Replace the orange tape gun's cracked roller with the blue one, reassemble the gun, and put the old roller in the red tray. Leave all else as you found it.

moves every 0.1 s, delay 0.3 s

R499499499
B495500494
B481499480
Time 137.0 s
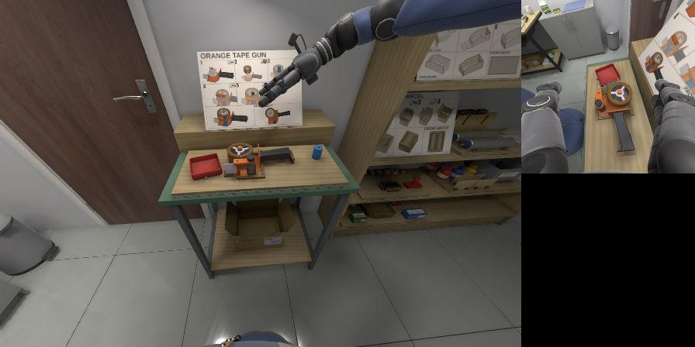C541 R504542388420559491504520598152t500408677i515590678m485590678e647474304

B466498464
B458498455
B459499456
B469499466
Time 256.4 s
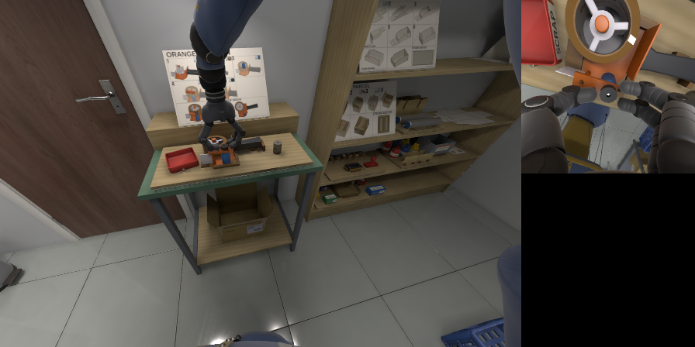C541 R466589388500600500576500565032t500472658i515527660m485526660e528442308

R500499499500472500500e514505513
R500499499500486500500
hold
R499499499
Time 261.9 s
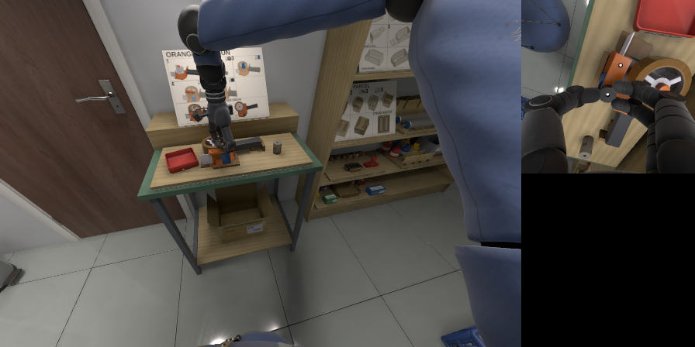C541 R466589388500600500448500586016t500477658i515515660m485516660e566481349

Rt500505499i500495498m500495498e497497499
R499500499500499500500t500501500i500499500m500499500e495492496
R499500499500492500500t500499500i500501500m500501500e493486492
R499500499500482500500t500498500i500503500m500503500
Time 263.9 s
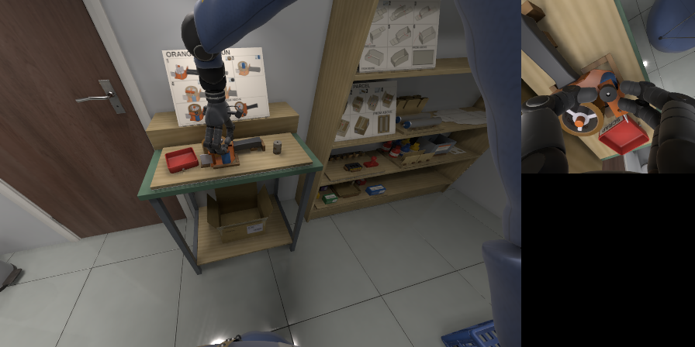C541 R466589388500600500489500401032t500472659i515527661m485527660e552456329

R499498499500446500500
R499498499501445500500
R499499499501445501500
R500499499500445500500e480490484
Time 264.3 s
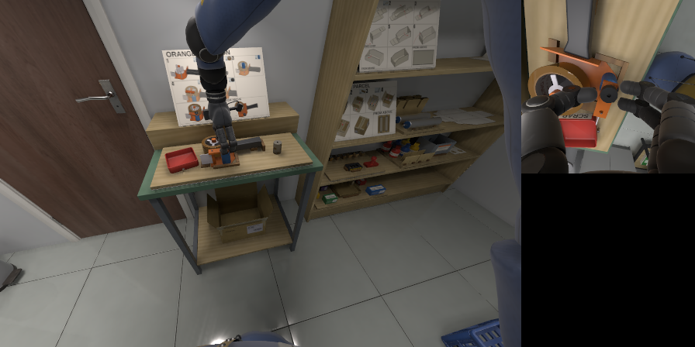C541 R466589388500600500563500422032t500472659i515527661m485527660e544449321

R499499499500445500500
R498498499500445500500
R500499500500445500500e476494484
R500499500500445500500
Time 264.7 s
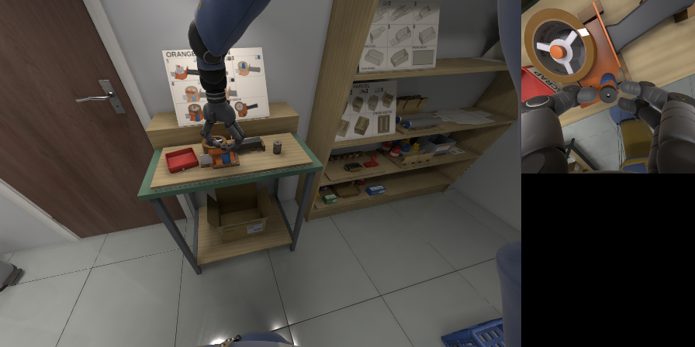C541 R466589388500600500600500493032t500472659i515527661m485527660e536444314

R499498499500446501500
R499498499500449501500e492500496
R500499499500453500500e501502503
R500499499500459500500e509504510
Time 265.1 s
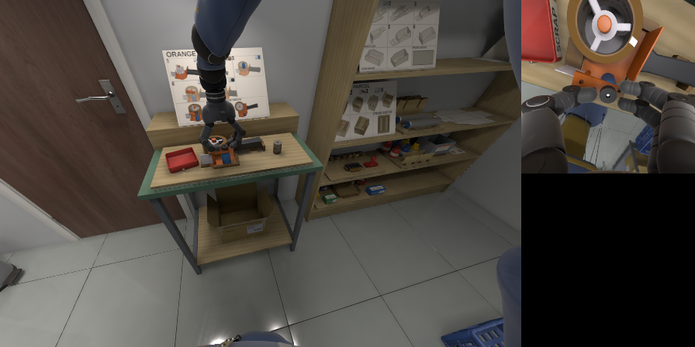C541 R466589388500600500573500568032t500472659i515527661m485527660e526441307

R500499499500467500500e513504512
R500499499500481500500
R499499499
hold
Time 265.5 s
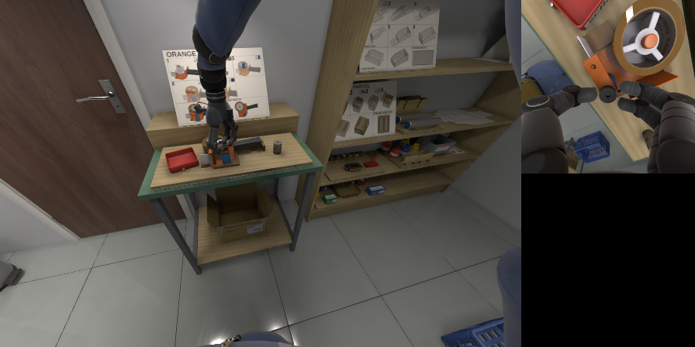C541 R466589388500600499521501598032t500472659i515527661m485527660e529442308

hold
Rt500505500i500494500m500495500e503503505
Re506504507
Rm500495500
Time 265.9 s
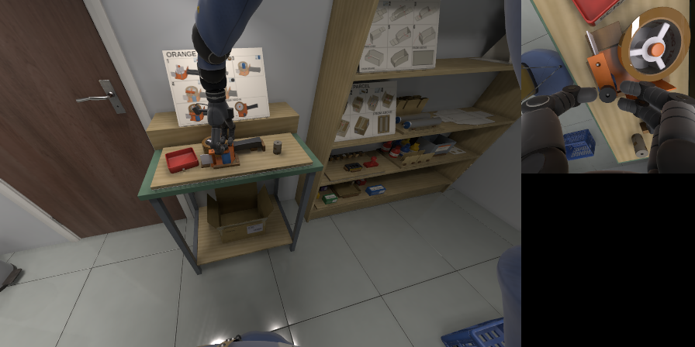C541 R466589388500600499515501599032t500472659i515527661m485527660e529442309

Rt500498500i500494500m500495500e503503505
Ri500494500m500495500
Ri500494500m500495500
Ri500494500m500495500
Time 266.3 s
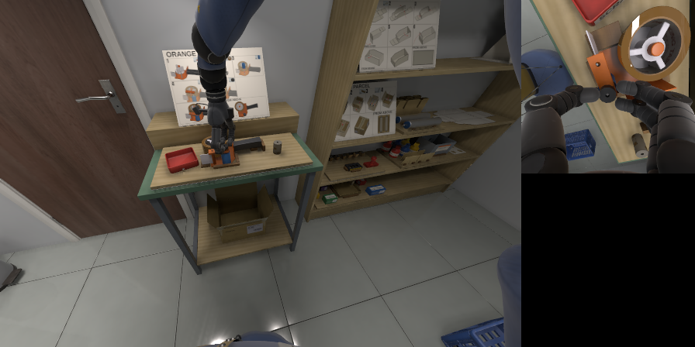C541 R466589388500600499516501599023t500475659i515521661m485521660e531442310

Ri500494500m500495500
Ri500494500m500499500
Rt500504499i500499499m500499499
Rt500507498i500498497m500497498
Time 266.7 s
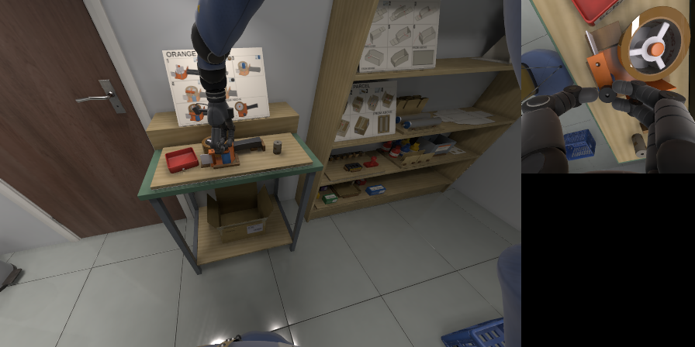C541 R466589388500600499516501599019t500473659i515514661m485516661e531442310

Rt500509497i500496496m500495497
Rt500505498i500496497m500496498
hold
R500499499500502500500
R500499499500509500500e515507514
R499499499500519500500e527512524
R500499499500535500500t500505498i500495497m500495497
